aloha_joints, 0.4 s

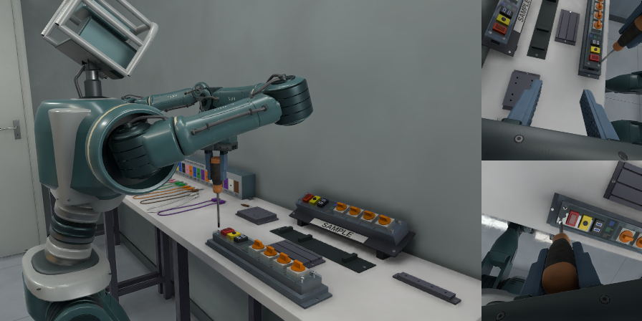R joints 109 31 -91 123 -72 89 61, 321 -71 1057, 1 -1 -100, 52 -85 1, 29. L joints 102 51 -87 100 -53 69 -42, 457 105 1122, 0 -66 -75, -100 1 0, 50. Torso joints 399. Base. Camera -197 -939 1288, 56 81 -18, 82 -57 -1
[1.775, 0.890, -1.511, 1.752, -0.931, 1.205, -0.737, 0.46, 1.909, 0.535, -1.582, 2.153, -1.251, 1.554, 1.062, 0.26, 0.399, 0.000, 0.000, 0.000]

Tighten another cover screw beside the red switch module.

[1.776, 0.889, -1.511, 1.751, -0.930, 1.207, -0.736, 0.46, 1.825, 0.534, -1.498, 2.144, -1.282, 1.618, 0.157, 0.00, 0.398, 0.000, 0.000, 0.000]
